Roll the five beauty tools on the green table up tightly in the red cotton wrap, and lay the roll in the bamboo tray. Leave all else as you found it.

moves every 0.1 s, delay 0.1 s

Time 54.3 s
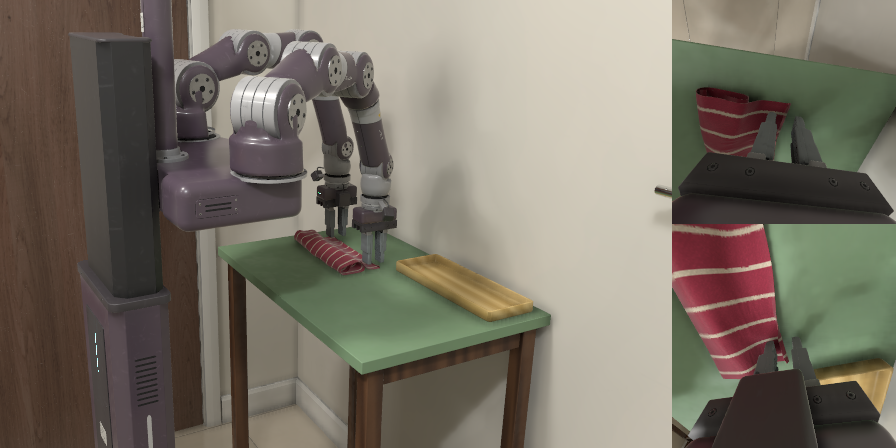C517 R524648656500600500589500545024e505534620 L501647705500600500589500545024e478526683

R498479497 L495478497
R490475489500500500540 L484475495500500500540
R476483477500500500540 L466483490500500500540
R470493473500500500540 L459493488500500500540
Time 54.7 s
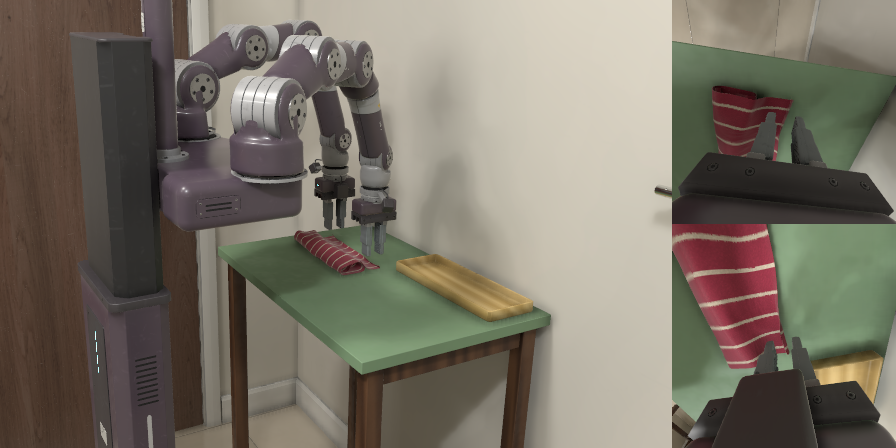C517 R523642655500600500589500545035e504527619 L498641704500600500589500545038e476519683

R474500477500500500523 L464500490500500500522
R484502484 L477502493
R493502492 Le501499509
L499500498
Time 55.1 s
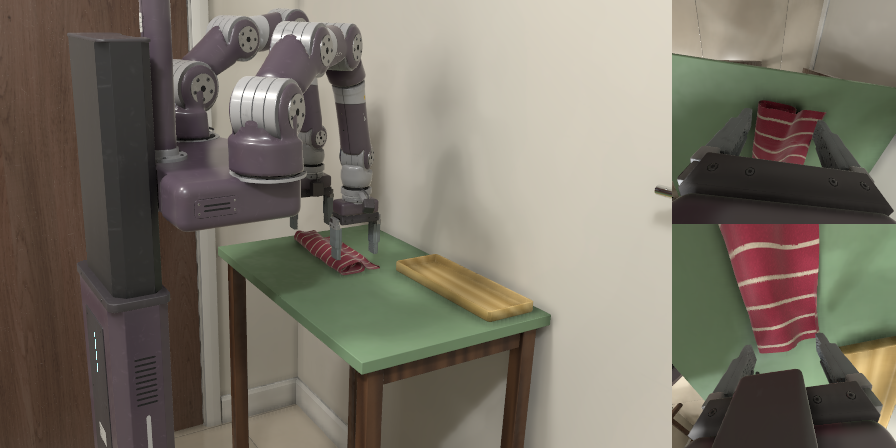C517 R512641646501600500589499545086e499520618 L484640701500600500589499545086e470515685

R500499498
L499499499
R499504496 L498505499
R498514493 L497516498
